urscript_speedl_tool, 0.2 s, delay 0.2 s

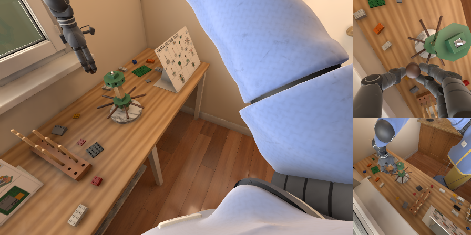R -420 406 669, 0 100 2, 56 1 -83, 24, tips 0 -25 176, 15 25 178, -15 19 177. Base. Camera 689, 0 76 65, 100 0 0

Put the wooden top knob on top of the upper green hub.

speedl(in_tool([0.078, 0.168, -0.137, 0.01, 0.01, -1.06]), a=5)
rq_move(239)
set_thumb([0.000, 0.000, 0.000])
set_index([0.000, 0.000, 0.000])
set_middle([0.000, 0.000, 0.000])
set_base([0.000, 0.000, 0.00])
